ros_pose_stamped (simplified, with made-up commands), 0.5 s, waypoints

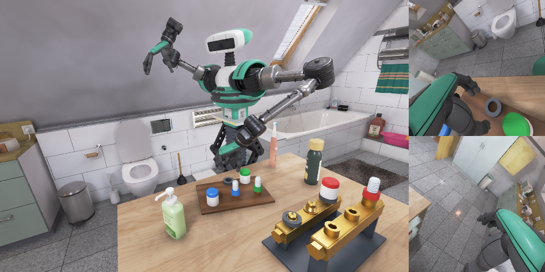R 429 31 1396, 0 0 -100, 100 0 0, 96, tips 15 -12 123, 21 106 124, 4 106 125, -13 107 122, -28 104 102. L 291 392 999, 1 0 -100, -57 82 -1, 58, tips 15 -10 124, 23 -83 125, 6 -83 125, -10 -40 66, -21 -39 60. Base. Camera 678 972 1393, -41 -85 -34, -89 46 -7
right_pose: {position: {x: 0.4289, y: 0.0308, z: 1.3959}, orientation: {x: -0.707, y: -0.708, z: 0.001, w: 0.000}}
right_gripper: {position: 0.0960}
right_thumb: {thumb_x: 0.0149, thumb_y: -0.0120, thumb_z: 0.1231}
right_index: {index_x: 0.0211, index_y: 0.1056, index_z: 0.1242}
right_middle: {middle_x: 0.0039, middle_y: 0.1063, middle_z: 0.1253}
right_ring: {ring_x: -0.0126, ring_y: 0.1067, ring_z: 0.1216}
right_little: {little_x: -0.0282, little_y: 0.1043, little_z: 0.1022}
left_pose: {position: {x: 0.2906, y: 0.3920, z: 0.9991}, orientation: {x: -0.298, y: 0.955, z: -0.002, w: 0.004}}
left_gripper: {position: 0.0579}
left_thumb: {thumb_x: 0.0152, thumb_y: -0.0104, thumb_z: 0.1241}
left_index: {index_x: 0.0234, index_y: -0.0832, index_z: 0.1255}
left_middle: {middle_x: 0.0063, middle_y: -0.0834, middle_z: 0.1252}
left_ring: {ring_x: -0.0102, ring_y: -0.0401, ring_z: 0.0661}
left_little: {little_x: -0.0211, little_y: -0.0392, little_z: 0.0595}
base: {forward: 0.0000, left: 0.0000, turn_left: 0.000}

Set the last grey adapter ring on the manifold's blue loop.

right_pose: {position: {x: 0.4292, y: 0.0316, z: 1.3958}, orientation: {x: -0.707, y: -0.708, z: 0.001, w: 0.000}}
left_pose: {position: {x: 0.2899, y: 0.3836, z: 0.9495}, orientation: {x: -0.217, y: 0.976, z: -0.002, w: 0.003}}
left_gripper: {position: 0.0578}
left_thumb: {thumb_x: 0.0151, thumb_y: -0.0102, thumb_z: 0.1241}
left_index: {index_x: 0.0235, index_y: -0.0834, index_z: 0.1255}
left_middle: {middle_x: 0.0060, middle_y: -0.0830, middle_z: 0.1252}
left_ring: {ring_x: -0.0102, ring_y: -0.0402, ring_z: 0.0659}
left_little: {little_x: -0.0208, little_y: -0.0392, little_z: 0.0595}
base: {forward: 0.0001, left: 0.0001, turn_left: 0.000}
